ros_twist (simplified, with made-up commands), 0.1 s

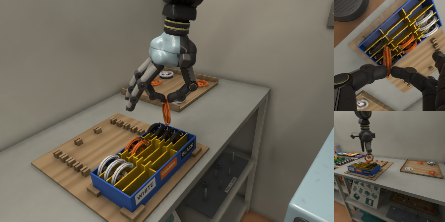R 541 70 1053, 12 15 -98, 57 80 19, 4, tips 0 -15 158, 30 95 176, 0 12 160, -30 95 176. Base. Camera 136 476 1339, 62 -62 -49, -73 -68 -5

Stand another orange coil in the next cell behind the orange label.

twist: {linear: {x: -0.022, y: 0.101, z: 0.012}, angular: {x: 0.03, y: 0.00, z: -0.75}}
gripper: {position: 0.000}
thumb: {thumb_x: 0.000, thumb_y: 0.000, thumb_z: 0.000}
index: {index_x: 0.000, index_y: 0.000, index_z: 0.000}
middle: {middle_x: 0.000, middle_y: 0.000, middle_z: 0.000}
ring: {ring_x: 0.000, ring_y: 0.000, ring_z: 0.000}
cmd_vel: {linear: {x: 0.000, y: 0.000}, angular: {z: 0.00}}
